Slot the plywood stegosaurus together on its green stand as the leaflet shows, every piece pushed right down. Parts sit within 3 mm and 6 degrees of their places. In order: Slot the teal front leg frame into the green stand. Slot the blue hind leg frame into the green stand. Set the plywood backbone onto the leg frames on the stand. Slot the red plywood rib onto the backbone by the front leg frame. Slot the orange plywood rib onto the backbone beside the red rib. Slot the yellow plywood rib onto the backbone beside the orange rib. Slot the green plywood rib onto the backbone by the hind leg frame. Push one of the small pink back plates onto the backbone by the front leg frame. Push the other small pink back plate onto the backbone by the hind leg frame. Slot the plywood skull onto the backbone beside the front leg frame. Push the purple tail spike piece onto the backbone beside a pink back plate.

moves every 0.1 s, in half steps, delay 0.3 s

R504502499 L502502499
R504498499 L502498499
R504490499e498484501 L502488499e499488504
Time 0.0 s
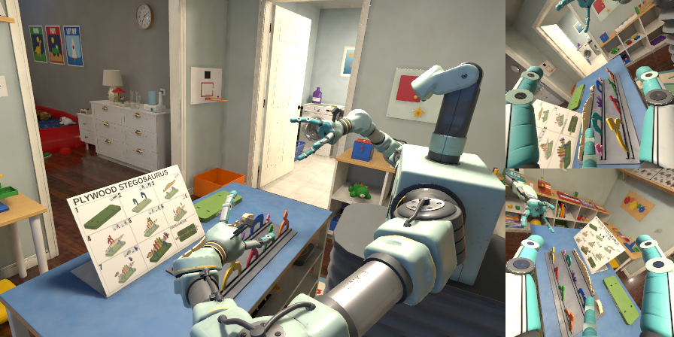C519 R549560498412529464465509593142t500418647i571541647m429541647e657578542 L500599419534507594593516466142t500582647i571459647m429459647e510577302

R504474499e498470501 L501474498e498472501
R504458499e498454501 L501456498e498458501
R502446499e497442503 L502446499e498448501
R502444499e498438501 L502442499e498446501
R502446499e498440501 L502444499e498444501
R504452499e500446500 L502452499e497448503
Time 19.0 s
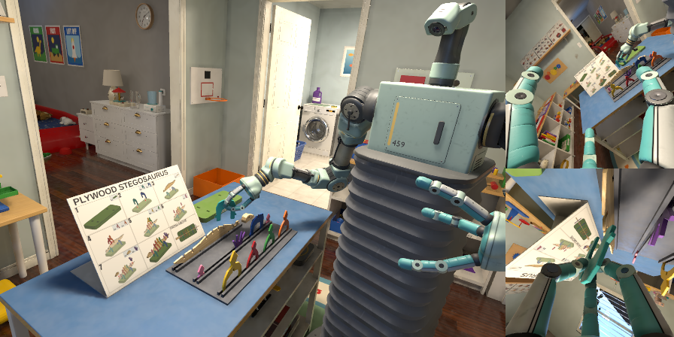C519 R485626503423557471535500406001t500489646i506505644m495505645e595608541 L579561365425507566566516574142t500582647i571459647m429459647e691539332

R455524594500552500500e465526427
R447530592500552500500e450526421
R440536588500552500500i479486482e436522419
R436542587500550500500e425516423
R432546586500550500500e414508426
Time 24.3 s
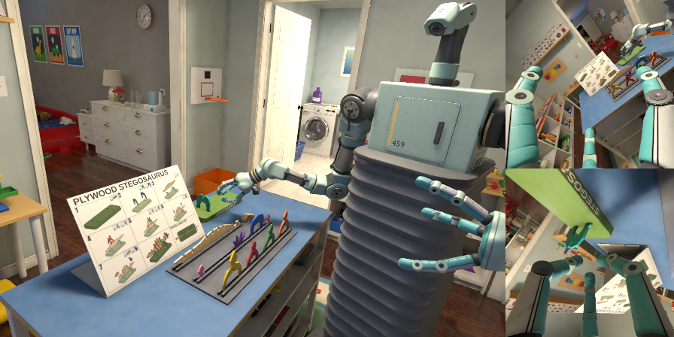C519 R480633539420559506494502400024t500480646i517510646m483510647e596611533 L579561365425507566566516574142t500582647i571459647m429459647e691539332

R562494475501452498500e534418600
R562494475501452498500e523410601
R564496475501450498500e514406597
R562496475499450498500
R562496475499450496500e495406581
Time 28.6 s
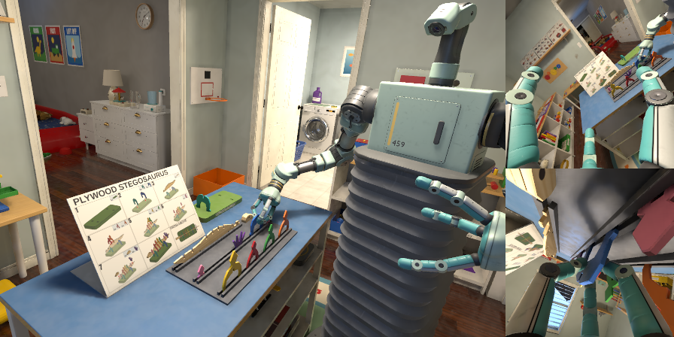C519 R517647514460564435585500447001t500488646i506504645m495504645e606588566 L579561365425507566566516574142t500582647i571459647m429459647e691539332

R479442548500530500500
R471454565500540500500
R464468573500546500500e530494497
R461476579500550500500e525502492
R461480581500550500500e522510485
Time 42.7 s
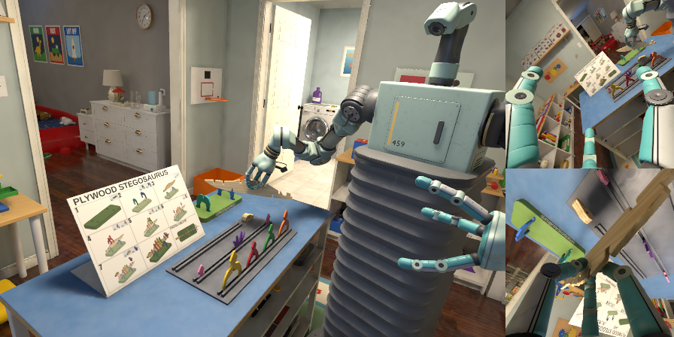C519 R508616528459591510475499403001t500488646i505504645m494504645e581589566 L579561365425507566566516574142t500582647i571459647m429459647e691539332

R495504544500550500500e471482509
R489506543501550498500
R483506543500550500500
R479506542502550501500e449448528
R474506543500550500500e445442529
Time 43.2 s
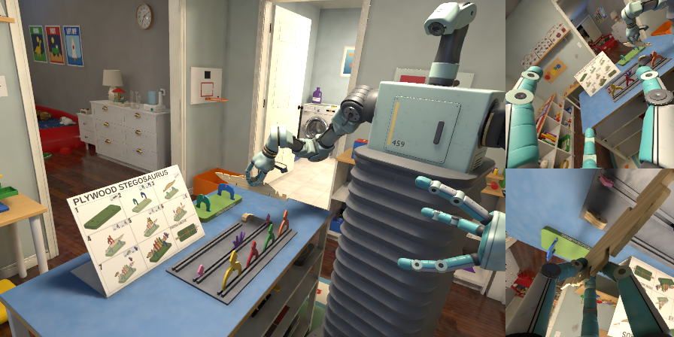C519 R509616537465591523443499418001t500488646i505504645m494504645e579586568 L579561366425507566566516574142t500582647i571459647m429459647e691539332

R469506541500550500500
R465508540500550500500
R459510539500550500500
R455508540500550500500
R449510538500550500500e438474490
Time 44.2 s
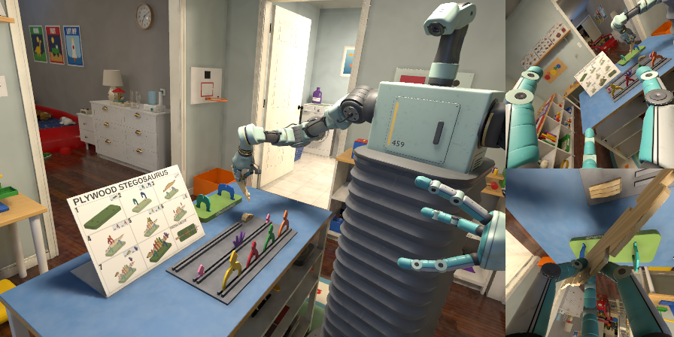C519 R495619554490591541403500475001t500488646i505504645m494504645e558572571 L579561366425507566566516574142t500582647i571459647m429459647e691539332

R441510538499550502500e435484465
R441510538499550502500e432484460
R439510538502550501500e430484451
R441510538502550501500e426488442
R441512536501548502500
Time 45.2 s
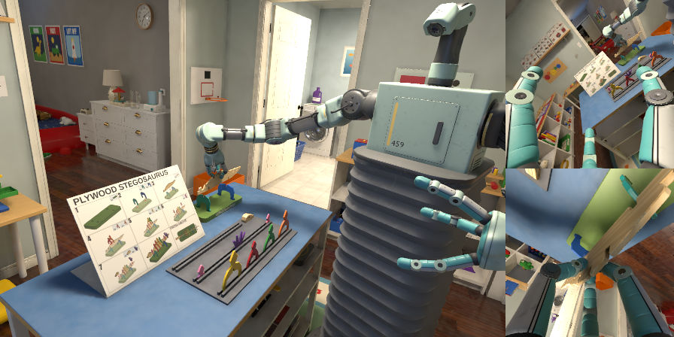C519 R470624570520591537411500547001t500488646i505504645m494504645e530566554 L579561366425507566566516574142t500582647i571459647m429459647e691539332

R500514500501500502500
hold
hold
hold
hold
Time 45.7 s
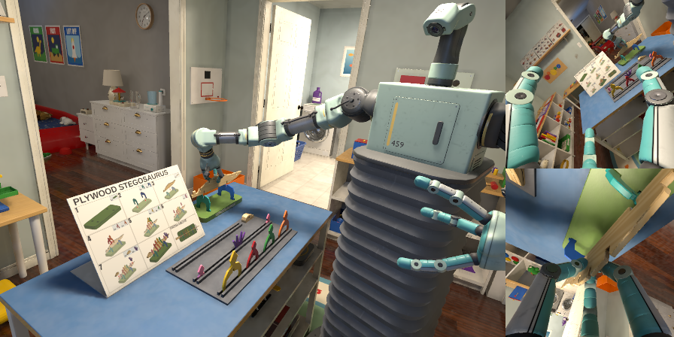C519 R467629572523590536415500553001t500488646i505504645m494504645e524566546 L579561366425507566566516574142t500582647i571459647m429459647e691539332

hold
R504500499
hold
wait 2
R502502499501500496500
R503506497500500494500
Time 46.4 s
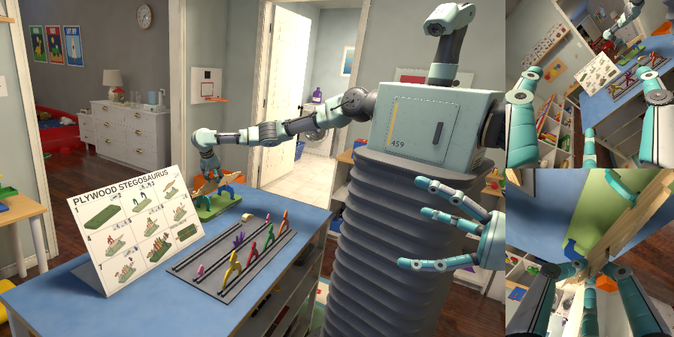C519 R467630572522591536415500553001t500488646i505504645m494504645e524566546 L579561366425507566566516574142t500582647i571459647m429459647e691539332

R501514496500500494500
R501522498
R502528501
R502532501
R502532499
R502528499
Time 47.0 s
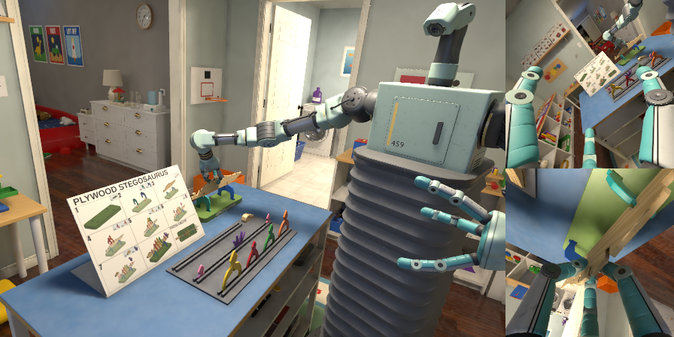C519 R467631571525590536415503553001t500488646i505504645m494504645e521566543 L579561366425507566566516574142t500582647i571459647m429459647e691539332

R502520499
R504512501
R504506501
hold
hold
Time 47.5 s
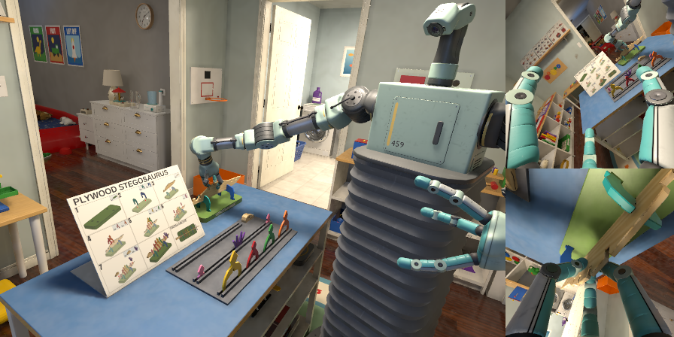C519 R467637571525590536415503553001t500488646i505504645m494504645e520567539 L579561366425507566566516574142t500582647i571459647m429459647e691539332

hold
R502502499t500512494i486491491m514491491
R502500499t500500501i499500500m501500500
R502498499500500500500t500499500i501501500m499501500
Rt500498499i502501499m498501499
Rt500497499i503501499m497501499
Rt500493500i509504500m493503500
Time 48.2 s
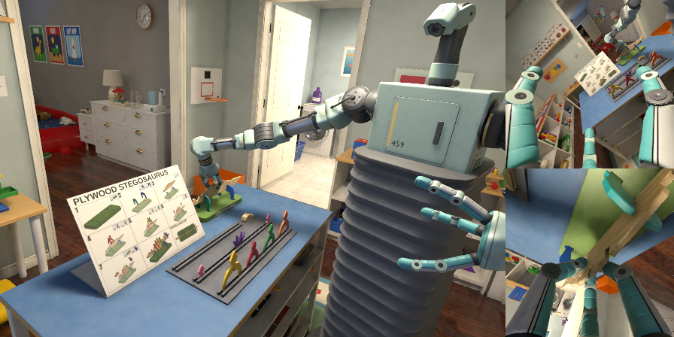C519 R467638571525590536415503553003t500488647i505505646m494505646e519567538 L579561366425507566566516574142t500582647i571459647m429459647e691539332

Rt500493500i510504501m492503501
Rt500497500
Ri504501501m496502501
R502490499
R500470494
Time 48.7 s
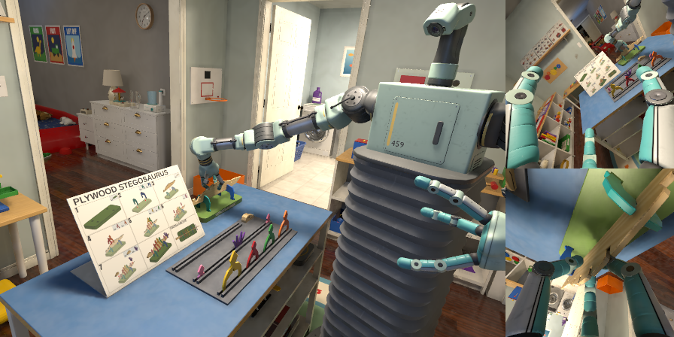C519 R467637571525590536415503553018t500480646i513509646m487508646e520567538 L579561366425507566566516574142t500582647i571459647m429459647e691539332

R498440485500496500500
R495412472500490500500
R498404458500478500500
R502416445500466500500
R508438436500458500500
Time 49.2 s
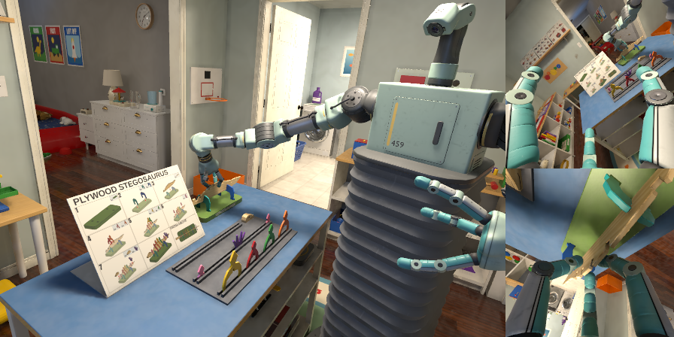C519 R467634570525590536415503552024t500480646i517510647m483510646e521567541 L579561366425507566566516574142t500582647i571459647m429459647e691539332

R511460433500454500500e522494535
R515474434499452498500e518482536
R517482436499450498500e512478532
R517486436499450498500e509472529
R517486436499450498500e506476524
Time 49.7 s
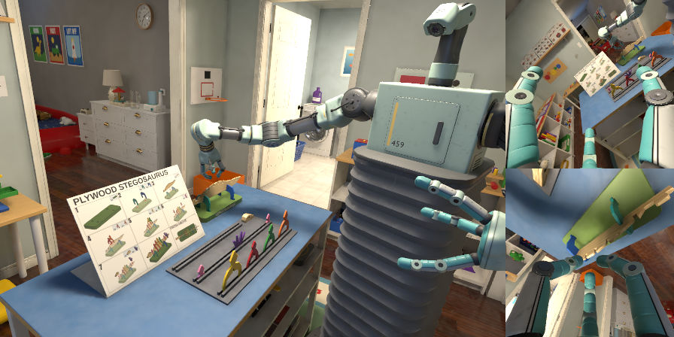C519 R466617558514590542404502529024t500480646i517510647m483510646e526567549 L579561366425507566566516574142t500582647i571459647m429459647e691539332

R517484436498452499500
R517486436498452499500
R515484436498452499500
R514484438498450499500
R516486438498450499500e504506499
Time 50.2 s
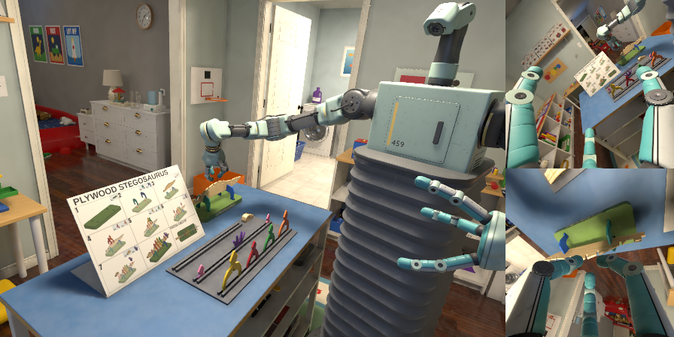C519 R469614545500590544400503494024t500480646i517510647m483510646e529562555 L579561366425507566566516574142t500582647i571459647m429459647e691539332

R517488440498452499500e505512497
R519490441498452499500e505516495
R519490441498452499500e503514495
R521492441500450500500e505516495
R523492442500450500500e506518493
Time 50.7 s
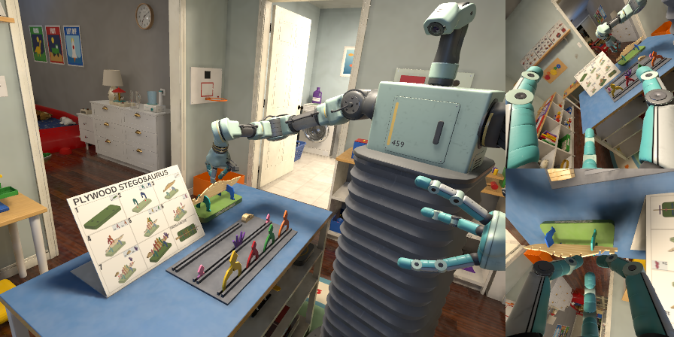C519 R471611532485590540408503460024t500480646i517510647m483510646e530563557 L579561366425507566566516574142t500582647i571459647m429459647e691539332

R525496442500450500500
R525496444498452499500
R527498445498452499500
R529500445498452499500e513528491
R530502448500450500500
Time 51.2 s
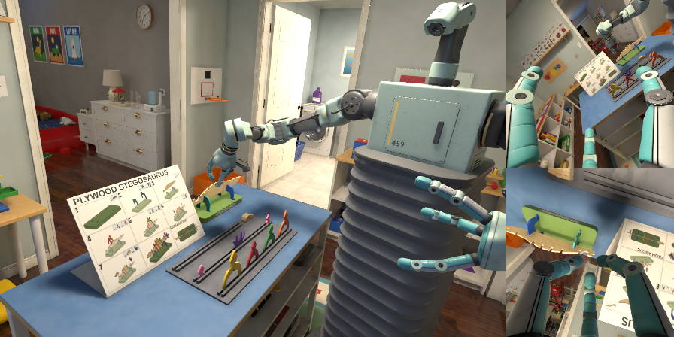C519 R474609519472590533428503431024t500480646i517510647m483510646e532567556 L579561366425507566566516574142t500582647i571459647m429459647e691539332

R532504448500450500500
R532506448500450500500
R534508449498450499500e518534488
R534510449498452499500
R535512451498452499500
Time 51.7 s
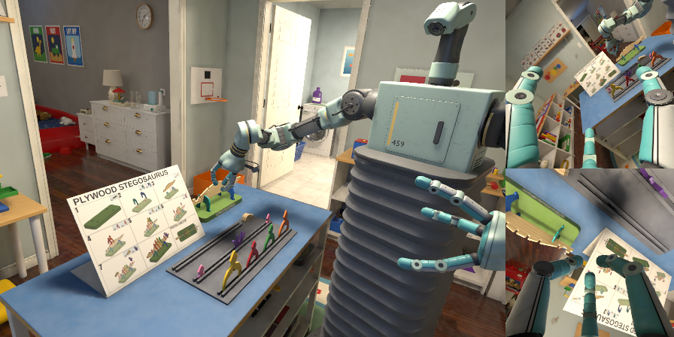C519 R480609508463591521456503410024t500480646i517510647m483510646e535572555 L579561366425507566566516574142t500582647i571459647m429459647e691539332

R537514452498452501500
R539516452498450499500e525534490
R541516453498450499500e526534488
R543518453500450500500
R543520453499450502500
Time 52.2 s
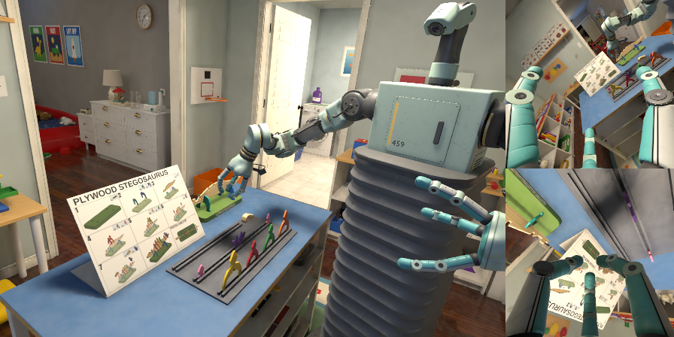C519 R486611497459591506489502401024t500480646i517510647m483510646e540579553 L579561366425507566566516574142t500582647i571459647m429459647e691539332

R545520454499450502500
R544522456498450499500e525526492
R546522456498450499500e523526491
R544524456498452499500e523526490
R544522456498452499500e519520490
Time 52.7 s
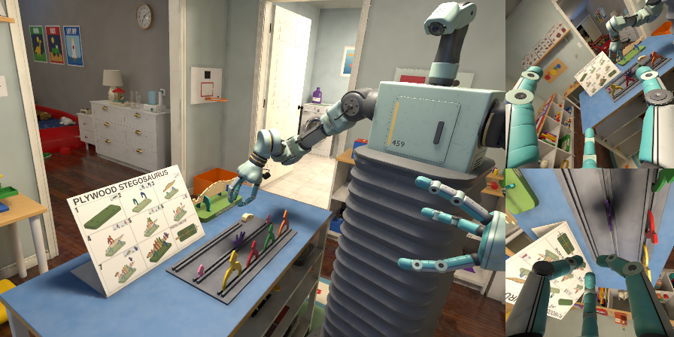C519 R495614486459591491525502403024t500480646i517510647m483510646e546586551 L579561365425507566566516574142t500582647i571459647m429459647e691539332

R544524456500452500500
R544524456500450500500
R547524454498450499500
R545522454498450499500e507514487
R544526456498452499500e510518486
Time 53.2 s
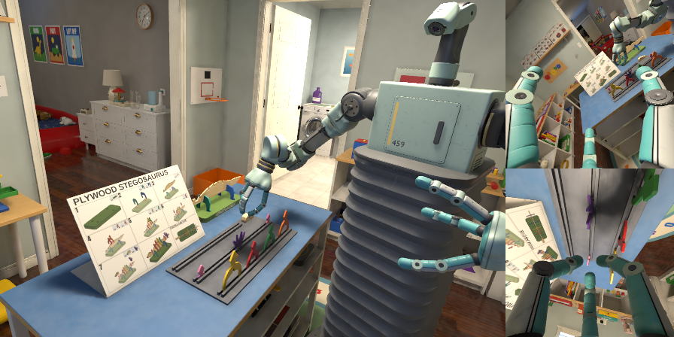C519 R504618477465591477556501417024t500480646i517510647m483510646e551591550 L579561365425507566566516574142t500582647i571459647m429459647e691539332

R540532459498454499500e513522483
R533540467498464499500
R521546481500476500500
R513542491
R504530499
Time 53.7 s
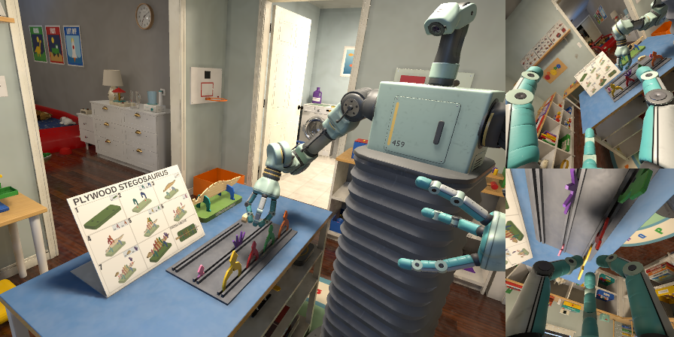C519 R513624467475591466581500441024t500480646i517510647m483510646e554594548 L579561365425507566566516574142t500582647i571459647m429459647e691539332

hold
hold
hold
hold
hold
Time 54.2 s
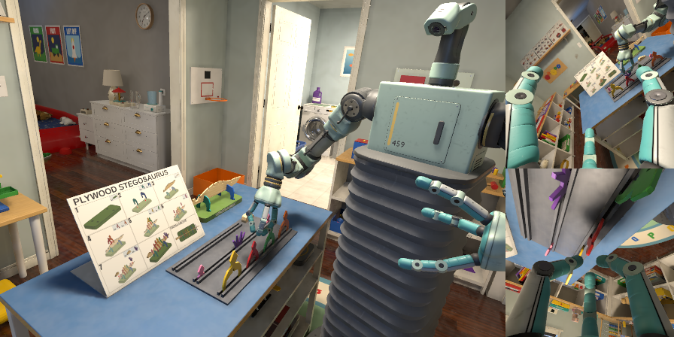C519 R515630465478591465585500447024t500480646i517510647m483510646e558598546 L579561365425507566566516574142t500582647i571459647m429459647e691539332

hold
R499502504
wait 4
R499518498498500499500
R498532493
R495550488e526526478
R495556488
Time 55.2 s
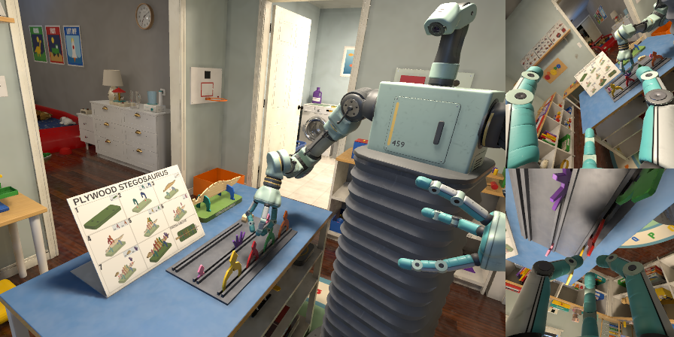C519 R514630465478591465585500447024t500480646i517510647m483510646e558598546 L579561365425507566566516574142t500582647i571459647m429459647e691539332

R494556490
R493546496
R496530499
R498516501
hold
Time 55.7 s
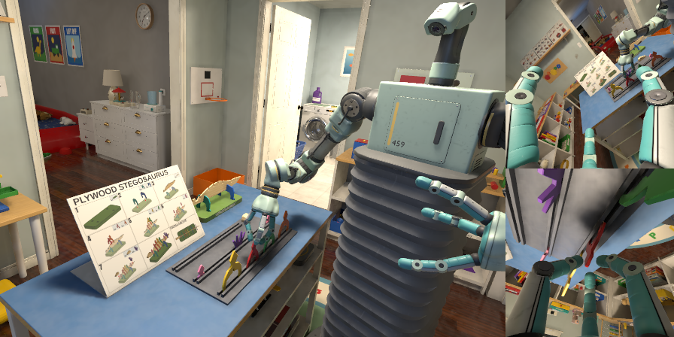C519 R513638463478591464585499447024t500480646i517510647m483510646e562601542 L579561365425507566566516574142t500582647i571459647m429459647e691539332

hold
hold
Rt500504500i496497500m503498500
Ri495497500m504497500
Rt500504500i495497500
Rt500504500i495497499m504497500
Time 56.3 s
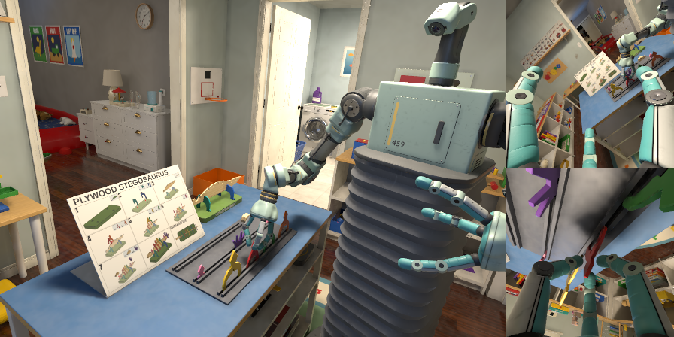C519 R512642463478591464585500447024t500480646i517510647m483510646e564602542 L579561365425507566566516574142t500582647i571459647m429459647e691539332

Rt500504500i495497499m504498500
Rt500504500i495497500m504498500
Rt500499500i501500500m505497500
Rt500499500i501500500m505497500
Rm505497500
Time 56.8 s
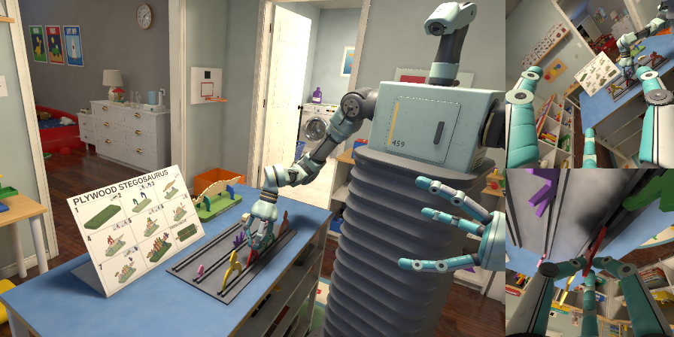C519 R512642463478591464585500447011t500486646i511507647m488507647e564602542 L579561365425507566566516574142t500582647i571459647m429459647e691539332

Rt500510496i488493494m509494494
Rt500519490i478487485m518488485
Rt500525485i473484478m524484478
R502498501
R502482501t500522486m524485478
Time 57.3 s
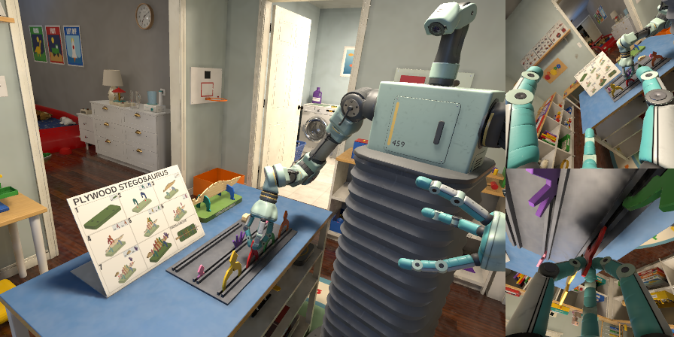C519 R513642463478591464585500447007t500485647i510506647m494505647e564602542 L579561365425507566566516574142t500582647i571459647m429459647e691539332

R499460504e478490505
R492434516499506502500t500522487
R483418535500514500500
R470412558500526500500
R461414579498536499500e459442555
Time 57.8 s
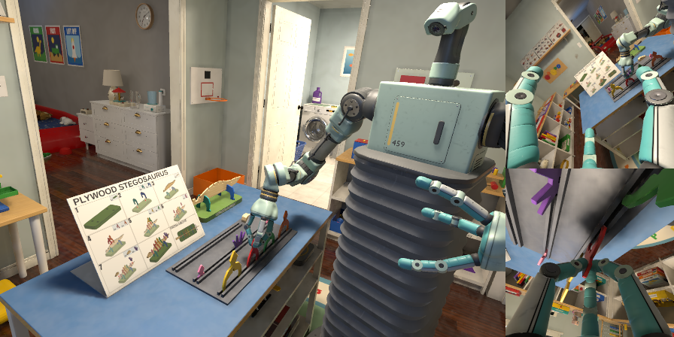C519 R513639462478591464585500447001t500488646i505504645m495504645e562602542 L579561365425507566566516574142t500582647i571459647m429459647e691539332

R454418591498542499500e468438560
R450418597500546500500e468432560
R450418597500546500500e468424560
R450420597500546500500e468420558
R450424597500546500500e475422556
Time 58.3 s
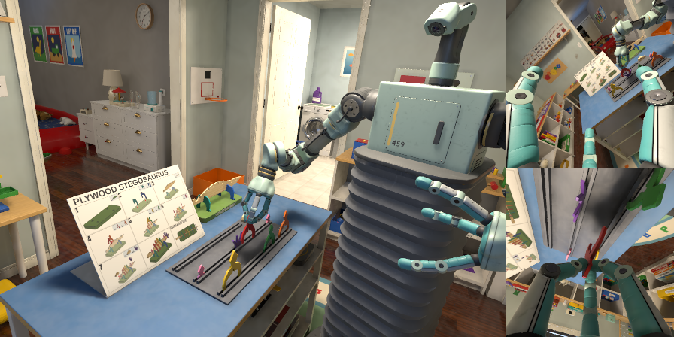C519 R507622474471590468574500433001t500488646i505505645m495504645e555593551 L579561365425507566566516574142t500582647i571459647m429459647e691539332

R447430600500546500500e483428551
R447438600500546500500e487436542
R447450602501548498500e493448535
R449460600502548499500e495460526
R447470600502548501500e499468520
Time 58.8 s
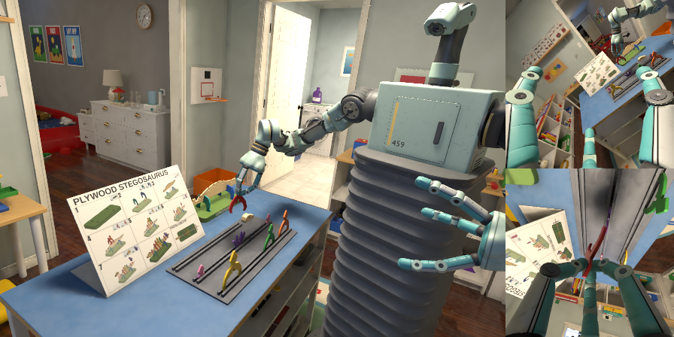C519 R496606494463590479549499413001t500488646i505505645m495504645e551578563 L579561366425507566566516574142t500582647i571459647m429459647e691539332

R447482600502548501500e502478515
R447494600500548500500
R449504600500548500500
R449514600500548500500
R447524600502548501500e499508496
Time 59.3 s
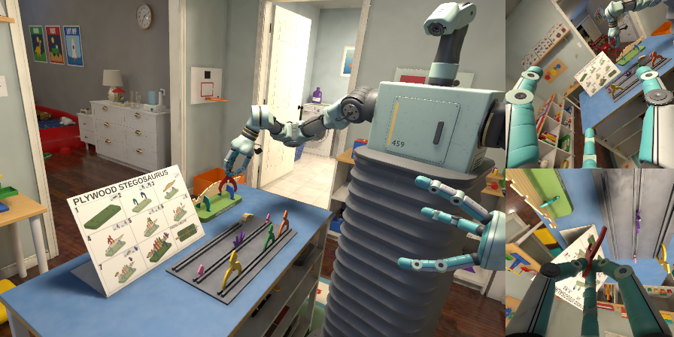C519 R485597515458591492517499401001t500488646i505505645m495504645e552571569 L579561366425507566566516574142t500582647i571459647m429459647e691539332

R447532600502548501500
R447538600502548501500
R447540600502546501500
R448546598502546501500
R451552593502544501500e481512479
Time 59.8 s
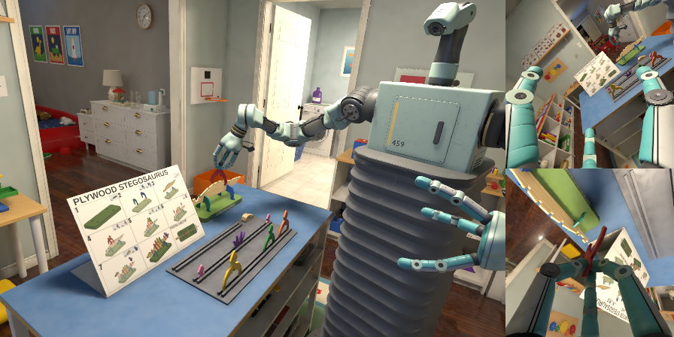C519 R473600536459591506483499401001t500488646i505505645m495504645e553571569 L579561366425507566566516574142t500582647i571459647m429459647e691539332

R462566575501536502500
R473578555499526502500
R486576531499514502500
R494564515
R499540504502502501500
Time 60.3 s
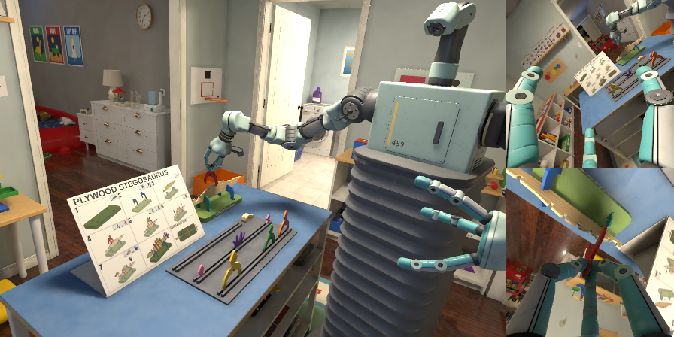C519 R463610555463591520453500412001t500488646i505505645m495504645e550574566 L579561366425507566566516574142t500582647i571459647m429459647e691539332

R502522501
hold
hold
R502502499499500502500
hold
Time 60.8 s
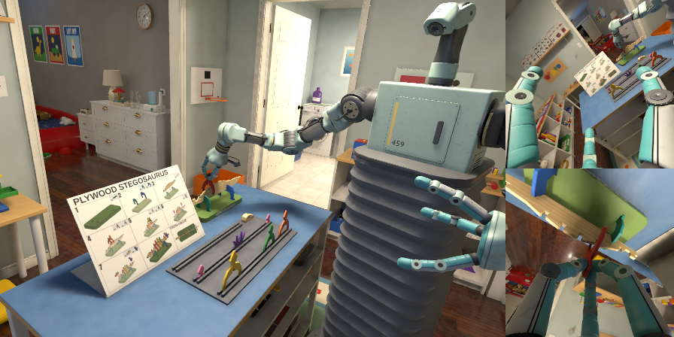C519 R461621560464591522447500415001t500488646i505505645m495504645e550578563 L579561366425507566566516574142t500582647i571459647m429459647e691539332

R502500501
hold
R502502499501500498500
R500504494503500495500
R500512492
